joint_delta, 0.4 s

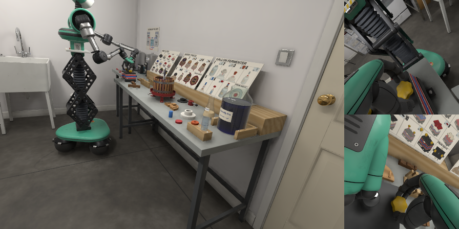R joints 19 15 -42 103 -8 -87 60, 466 -71 905, 1 1 -100, 95 -31 0, 29, tips 12 24 124, 25 67 125, 7 70 125, -10 43 56, -22 42 51. L joints 66 -1 -75 29 84 -108 -148, 465 62 902, 0 -1 -100, 100 2 0, 49, tips 18 -15 124, 24 -79 125, 5 -78 125, -10 -41 58, -22 -40 53. Torso joints 379. Base. Camera -156 -1998 1184, 50 79 -35, 86 -50 10

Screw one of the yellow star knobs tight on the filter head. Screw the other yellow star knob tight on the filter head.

R500498500498495496505485t518537484i496480492m499483493r500500500l500500500 L511547488591538484551517t497508500i500492500m501491500r500500504l500500504 T501 B500500500
